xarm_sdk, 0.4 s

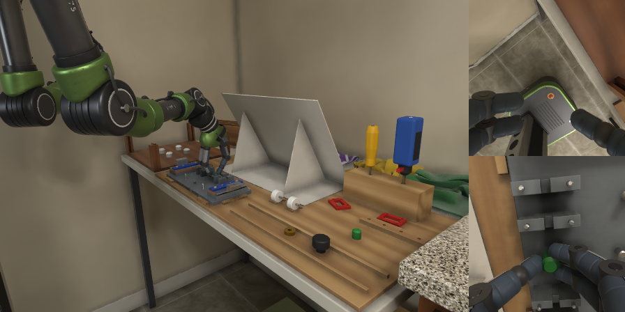R 524 48 43, 1 3 -100, -100 0 -1, 6, tips 0 -12 145, 12 10 146, -12 13 146. L 326 423 159, 0 0 -100, 75 -66 0, 40, tips 0 29 129, 12 -28 131, -12 -28 131. Base. Camera 44 -775 366, 54 80 -28, 82 -57 -5
right.set_servo_cartesian([523.9, 47.8, 42.8, -179.4, 1.4, -89.8])
right.set_gripper_position(41)
right.move_thumb(0.0, -11.7, 144.9)
right.move_index(11.5, 10.4, 145.8)
right.move_middle(-11.5, 12.6, 146.4)
left.set_servo_cartesian([326.2, 423.0, 158.9, -179.9, 0.2, 48.8])
left.set_gripper_position(269)
left.move_thumb(0.0, 29.2, 129.1)
left.move_index(11.5, -28.0, 130.8)
left.move_middle(-11.5, -27.7, 130.8)
base.move(0.0, 0.0, 0.0)

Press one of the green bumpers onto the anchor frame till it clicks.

right.set_servo_cartesian([522.7, 47.2, 28.0, -179.5, 1.4, -89.8])
right.set_gripper_position(0)
right.move_thumb(0.0, 19.3, 125.1)
right.move_index(11.5, -13.9, 133.5)
right.move_middle(-11.5, -14.4, 132.1)
left.set_servo_cartesian([325.9, 422.7, 159.0, -179.9, 0.2, 48.8])
left.set_gripper_position(266)
left.move_thumb(0.0, 29.2, 129.0)
left.move_index(11.5, -27.6, 130.7)
left.move_middle(-11.5, -27.3, 130.8)
